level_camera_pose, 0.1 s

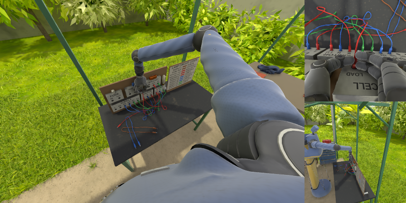R -108 694 729, -1 100 2, -86 0 -50, 2, tips 0 -14 159, 15 9 160, -15 12 161. Base. Head -23 49. Camera 913, 0 76 66, 100 0 0
R473673432499600502414500450002t500500500i500500500m500500500 B500500500 E500500

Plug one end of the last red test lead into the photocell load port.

R473673432498600502414499450000t500521485i500483489m500481488
